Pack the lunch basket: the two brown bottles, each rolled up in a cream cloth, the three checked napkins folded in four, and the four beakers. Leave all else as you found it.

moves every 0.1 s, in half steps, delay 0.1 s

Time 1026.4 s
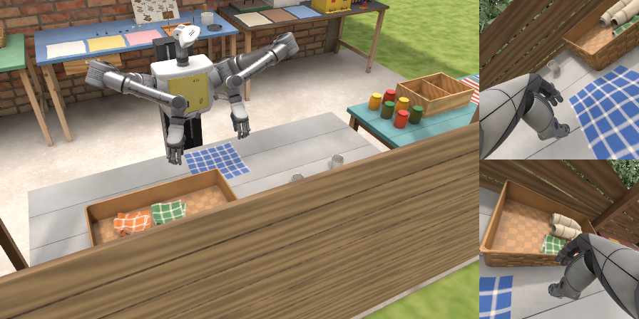C538 R438749582500600503489503401050t513518634i525583636m506583635r489584631e361661607 L500752631500600500459500591049t513482634i525416636m507416635r489416631e559666693

R527514573498464499500 L489514504
R527516570498464499500 L489514504
R526520569498464499500 L488514505
R524522568500466500500 L488514505
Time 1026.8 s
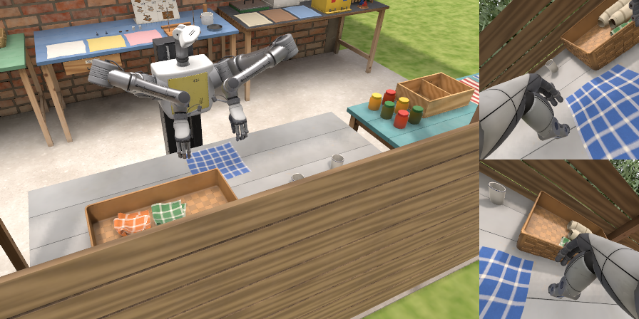C538 R443752597500600501515501401050t513518634i525583636m506583635r489584631e364661606 L498755631500600499459501591049t513482634i525416636m507416635r489416631e558667690

R524524568498466499500 L488514505e490502481
R521524565498466499500 L490514505e489500483
R516520553498472499500 L492510504e493502486
R510516535500480500500 L493506502
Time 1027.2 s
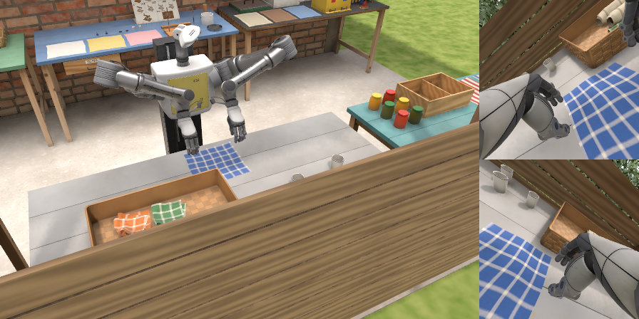C538 R448757609500600500537500407050t513518634i525583636m506583635r489584631e370661605 L496758632500600499459501591049t513482634i525416636m507416635r489416631e556667687

R506508518 L496502502
hold
hold
R499498502
hold
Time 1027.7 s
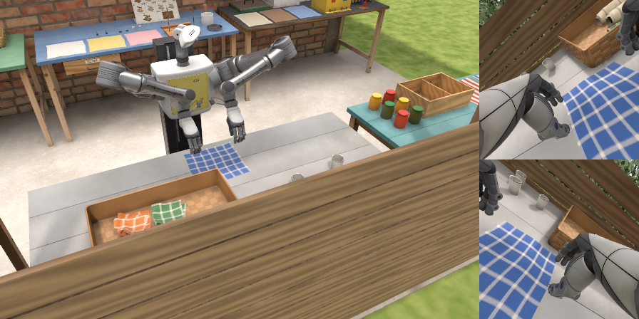C538 R449758611500600500541500409050t513518634i525583636m506583635r489584631e371661605 L496759632500600499459500591049t513482634i525416636m507416635r489416631e556668686

hold
hold
L497498500
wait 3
R499514502 L499514502
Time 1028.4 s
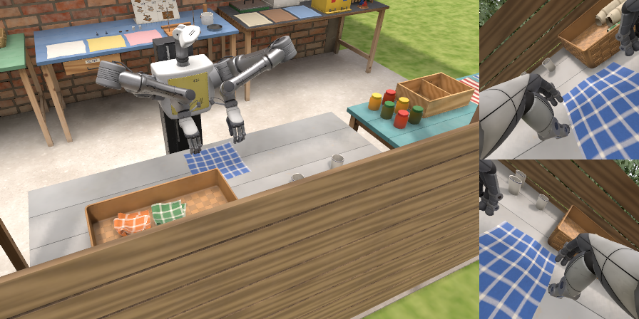C538 R449758611500600500541500409050t513518634i525583636m506583635r489584631e371661605 L495759632500600499459500591049t513482634i525416636m507416635r489416631e556668686

R497530500 L498530499
R498548499498498499500e524526481 L500548497501500498500
R498558499e529532478 L501558496
R499564502e535542474 L500562497
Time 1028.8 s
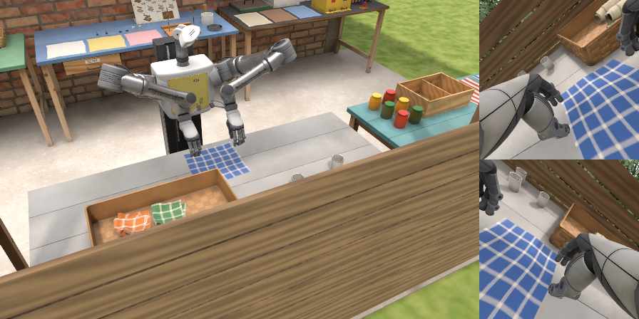C538 R449766611500600500542500409050t513518634i525583636m506584635r489584631e375666601 L495766631500600500459500591049t513482634i525416636m507416635r489416631e555673680

R499566502e536548473 L499564502
R499566502 L497564503500500500500
R499562502 L500562503
R500550503 L499548502
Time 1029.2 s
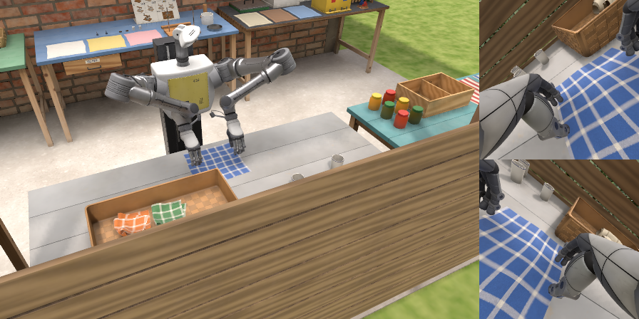C538 R449779611500600500542500409050t513518634i525583636m506584635r489584631e382676596 L495779631500600500459500591049t513482634i525416636m507416635r489416631e554682673

R500534503 L499534502
R499516504 L497516503
hold
L500498503
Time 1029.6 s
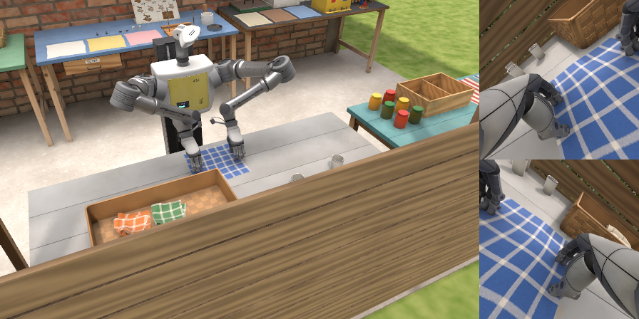C538 R449786611500600500542500409050t513518634i525583636m506584635r489584631e385680594 L495786631500600500459500591049t513482634i525416636m507416635r489416631e554686670

hold
hold
hold
R499500502 L499500502
R499502502 L499502502
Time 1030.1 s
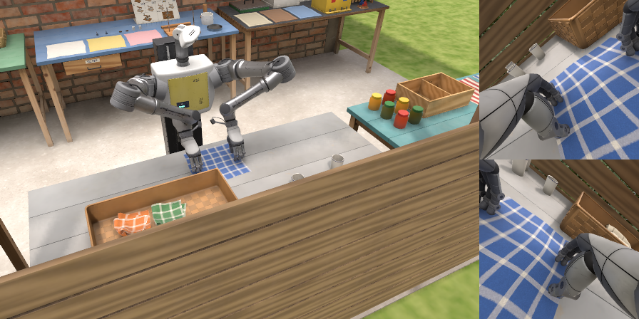C538 R449786611500600500542500409050t513518634i525583636m506584635r489584631e384680594 L496786631500600500459500591049t513482634i525416636m507416635r489416631e554686670

R499504502 L499504502
R499504502 L499504502
R499504502 L499504502
L499504502
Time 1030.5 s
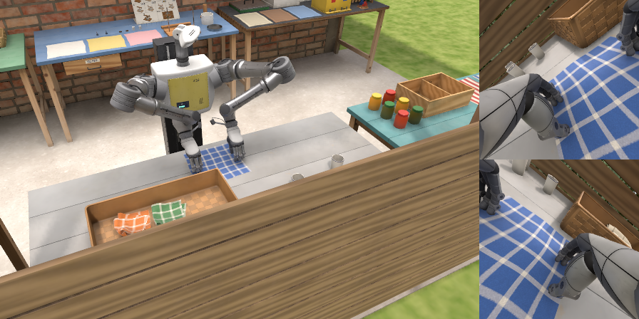C538 R449787611500600500542500409050t513518634i525583636m506583635r489584631e385681594 L495787631500600500459500591049t513482634i525416636m507416635r489416631e554687670

R499504502
hold
hold
L499504502
hold
hold
Rt500500499
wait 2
Ri500501500
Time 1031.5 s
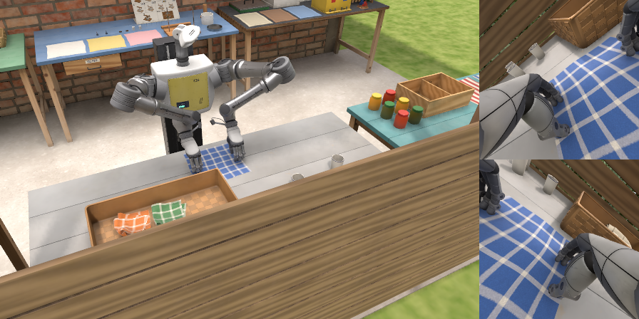C538 R449787611500600499542499409049t513518633i525583635m506583635r489584631e385681594 L495787631500600500459501591049t513482634i525417635m506416635r489416631e554687670

Rt500500501m500501501 Lt500501500
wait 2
Rt500502500i500496500m500497500r500497500 Lt501496500i500503500m500503500r500503500
Rt501505500i500495500m500495500r500495500 Lt501495500i500505500m500505500r500505500
Ri500495500 Lr500505500
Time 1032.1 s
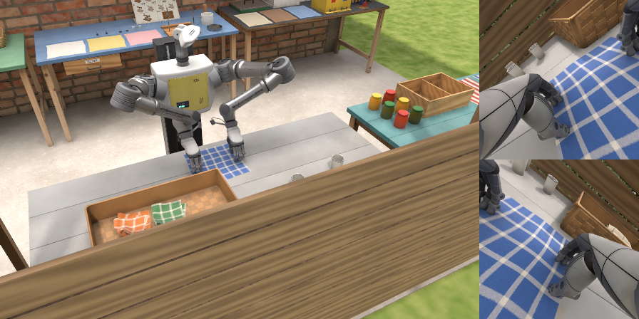C538 R448787611500600500542500409047t513518634i525581635m506581635r489581631e385681594 L495787631500600500459501591046t514480634i525418635m506419635r489418631e554687670

Ri500495500m500495500r500495500 Lt501496500i500505500m500505500r500505500
Rt501505500i500495500m500495500r500495500 Lt501496500i500505500m500505500r500505500
Ri500495500m500495500 Lt501496500i500505500m500505500r500505500
Rt501505500i500495500m500495500r500496500 Lt501496500i500505500m500505500r500505500
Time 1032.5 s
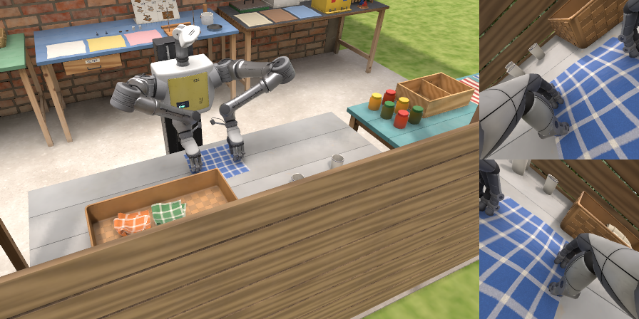C538 R448787611500600500542500409038t514521634i525575635m506575635r489575631e385681594 L495787631500600500459500591037t514477634i525422635m506425635r489425631e554687670

Rt501505500i500495500m500495500r500496500 Lt501495500i500505500m500505500r500505500
Rt501506500i500495500m500495500r500496500 Lt501495500i500505500m500505500r500505500
Rt501506500i500495500m500495500r500496500 Lt501495500i500505500m500505500r500505500
R500504500t501506500i500495500m500495500r500496500 Lt501494500i500505500m500505500r500505500
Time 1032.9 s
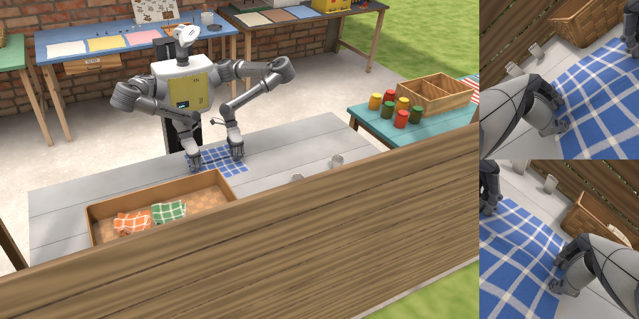C538 R448787611500600500542500409028t514525635i525569636m506569635r489570631e385681594 L495787631500600500459500591028t515474634i525428636m506431635r489431631e554687670

Rt501507500i500495500m500495500r500496500 Lt501494500i500505500m500505500r500505500
Rt501507500i500494500m500495500r500496500 Lt501493500i500505500m500505500r500505500
Rt501508500i500494500m500495500r500496500 Lt501492500i500506500m500505500r500505500
Rt501508500i500494500m500495500r500496500 Lt501491499i500506500m500505500r500505500
